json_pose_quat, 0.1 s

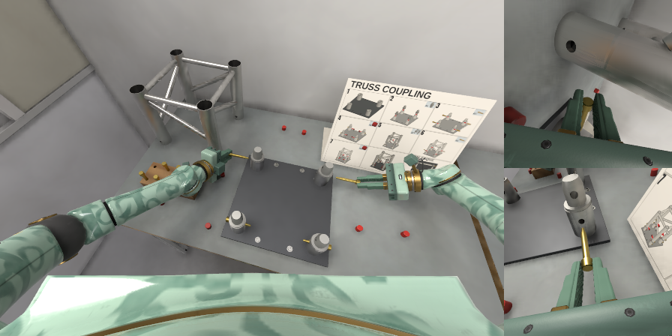R 437 -372 52, 23 83 -51, 96 -26 0, 14. L 557 90 50, 77 -50 -40, 40 -10 91, 15. Base. Head 0 57. Camera 118 0 634, 54 0 -84, 0 -100 0
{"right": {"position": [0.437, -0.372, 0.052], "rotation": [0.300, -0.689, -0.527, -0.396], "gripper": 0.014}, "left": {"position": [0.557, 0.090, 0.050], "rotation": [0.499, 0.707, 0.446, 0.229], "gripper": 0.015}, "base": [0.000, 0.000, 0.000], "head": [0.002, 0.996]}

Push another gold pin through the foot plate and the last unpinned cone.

{"right": {"position": [0.439, -0.365, 0.051], "rotation": [0.304, -0.685, -0.525, -0.404], "gripper": 0.000}, "left": {"position": [0.556, 0.085, 0.051], "gripper": 0.000}}
